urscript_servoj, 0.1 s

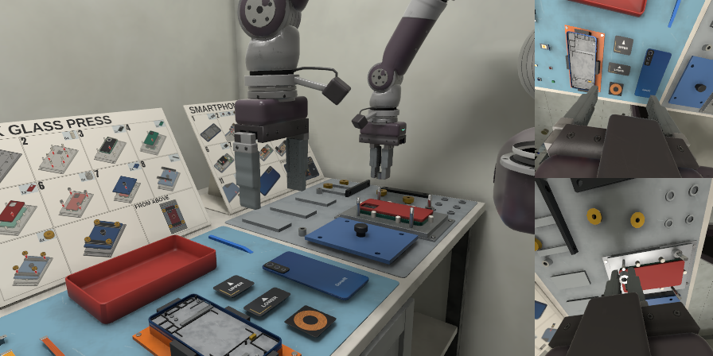R joints -4 20 39 91 0 29 93, 437 -158 91, 1 0 -100, -100 -2 -1, 16. L joints 21 17 10 120 0 32 -20, 369 308 174, 1 0 -100, 2 -100 0, 88. Torso joints 802. Base. Camera 38 686 322, 65 -72 -25, -75 -66 -4
servoj([-0.0781, 0.3483, 0.6824, 1.5857, 0.0077, 0.5128, 1.6238]) # right
rq_move(212) # right
servoj([0.3702, 0.3013, 0.1796, 2.0875, 0.0075, 0.5630, -0.3571]) # left
rq_move(15) # left
set_torso([0.802])
set_base([0.000, 0.000, 0.0000])

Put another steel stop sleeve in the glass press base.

servoj([-0.0777, 0.3751, 0.6925, 1.5724, 0.0081, 0.4897, 1.6231]) # right
rq_move(231) # right
set_base([0.000, 0.000, 0.0002])
